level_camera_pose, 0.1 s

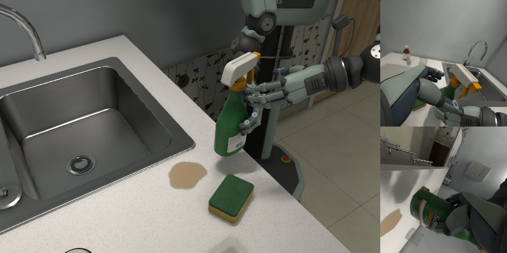R 96 502 579, -63 46 -63, 70 0 -71, 44, tips 15 12 105, 18 69 105, 4 69 105, -10 69 102. L 146 383 569, -63 44 64, 70 -4 72, 80, tips 13 7 104, 18 -86 105, 4 -86 105, -10 -87 102. Camera 788, 0 66 75, 100 0 0
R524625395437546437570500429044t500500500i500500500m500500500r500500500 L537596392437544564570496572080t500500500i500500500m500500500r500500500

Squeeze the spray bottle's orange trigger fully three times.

R518625390432546443564499423029t500533490i499483497m499489498r500494500 L548592391437544564570496572080m500501500
